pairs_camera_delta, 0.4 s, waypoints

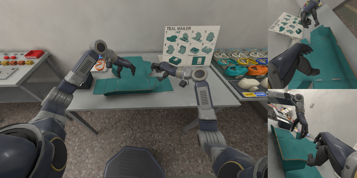R 126 -93 596, -57 26 78, -58 -80 -15, 27, tips 17 17 106, 16 76 107, 6 44 75, -10 40 66, -21 39 60. L -50 -90 620, 3 61 79, -95 27 -17, 77, tips 15 -3 124, 21 -95 125, 4 -95 125, -12 -96 122, -27 -92 108. Base. Head 7 51. Camera 518, 0 -63 -78

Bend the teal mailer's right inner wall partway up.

R: position x=+40 y=+0 z=+0 rotation rx=-8.7 ry=+2.1 rz=+11.6 grip=+1 thumb thumb_x=-1 thumb_y=+0 thumb_z=+0 index index_x=+0 index_y=+0 index_z=+0 middle middle_x=+0 middle_y=+0 middle_z=+0 ring ring_x=+0 ring_y=+0 ring_z=+0 little little_x=+0 little_y=+0 little_z=+0 | L: position x=+5 y=+14 z=-31 rotation rx=+2.4 ry=-9.3 rz=-14.1 grip=-33 thumb thumb_x=+0 thumb_y=-16 thumb_z=+0 index index_x=+0 index_y=+19 index_z=+0 middle middle_x=+0 middle_y=+20 middle_z=+0 ring ring_x=+0 ring_y=+19 ring_z=+0 little little_x=+0 little_y=+20 little_z=+1 | base forward=+0 left=+0 turn_left=+0.0
